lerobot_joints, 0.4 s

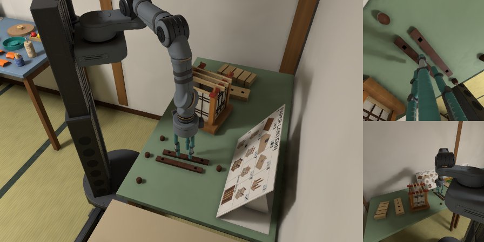R joints 0 72 80 87 -3 15 -46, 331 -360 51, 0 0 -100, -52 -85 0, 46. Torso joints 912. Base. Camera 115 -1142 999, 18 70 -69, 97 -24 0
{"j1.pos": 0.3, "j2.pos": 72.3, "j3.pos": 80.0, "j4.pos": 86.8, "j5.pos": -3.0, "j6.pos": 15.1, "j7.pos": -45.8, "grip.pos": 36, "t1.pos": 912.2, "forward.pos": 0.0, "left.pos": 0.0, "turn_left.pos": 0.0}

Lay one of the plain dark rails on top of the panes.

{"j1.pos": 2.4, "j2.pos": 69.6, "j3.pos": 86.3, "j4.pos": 81.7, "j5.pos": -4.7, "j6.pos": 14.1, "j7.pos": -43.0, "grip.pos": 36, "t1.pos": 912.2, "forward.pos": 0.0, "left.pos": 0.0, "turn_left.pos": 0.0}
